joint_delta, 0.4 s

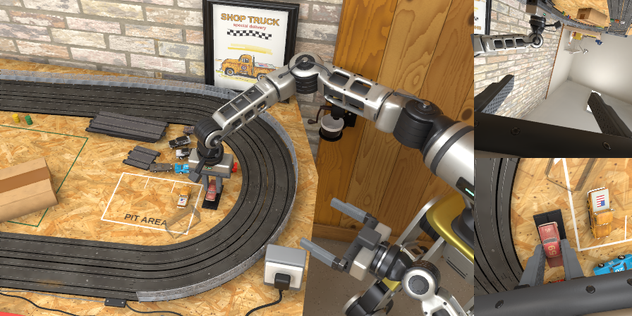R joints 96 75 -112 76 -84 75 -44, 423 -524 35, 0 0 -100, 70 -71 0, 24. L joints 57 21 -67 121 -154 29 -142, 383 -153 273, 33 -94 0, 94 33 0, 110. Torso joints 371. Camera 832 222 1083, -37 -56 -74, -83 55 0

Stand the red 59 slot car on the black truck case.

R489497499496502488499494
